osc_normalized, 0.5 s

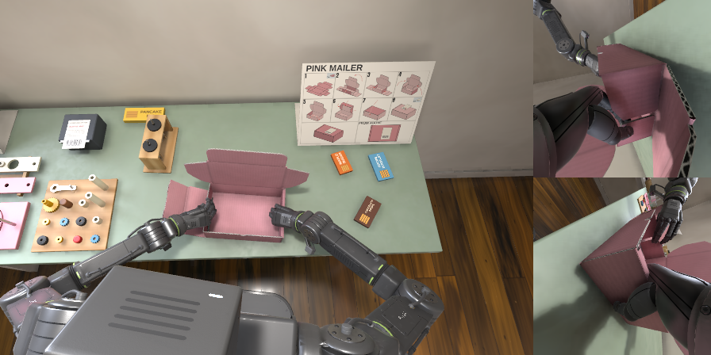R 425 -109 21, 43 0 -90, 1 100 1, 5, tips 11 32 103, 17 49 104, 3 51 104, -11 51 102, -24 50 92. L 423 132 71, 81 -4 -58, 3 100 -3, 5, tips 13 -26 104, 17 -44 106, 8 -45 104, -11 -45 102, -23 -44 91. Base. Camera 133 -88 1042, 39 4 -92, 10 -99 0

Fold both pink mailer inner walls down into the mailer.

[0.000, 0.000, 0.000, 0.000, 0.000, 0.000, 1.00, 0.000, 0.000, 0.000, 0.001, -0.009, -0.001, 0.000, 0.000, 0.000, -0.001, -0.010, -0.003, 0.000, 0.000, 0.000, -0.073, 0.275, 0.236, -0.138, 0.703, 0.110, -0.48, 0.000, 0.133, 0.003, 0.000, -0.148, -0.001, -0.017, -0.143, 0.006, 0.007, -0.170, 0.003, 0.003, -0.169, 0.002, 0.000, 0.000, 0.000]
